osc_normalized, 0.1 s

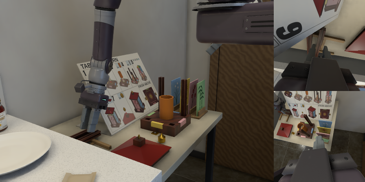R 324 -168 288, 54 40 -74, 59 -81 -1, 0. L 446 354 62, -4 35 -94, -97 -23 -4, 27. Base. Camera -243 681 387, 75 -60 -26, -63 -78 -3

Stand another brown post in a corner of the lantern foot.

[0.000, 0.000, 0.000, 0.000, 0.000, 0.000, 0.99, 0.001, 0.007, -0.054, 0.000, 0.000, 0.000, 0.42, 0.000, 0.000, 0.000]
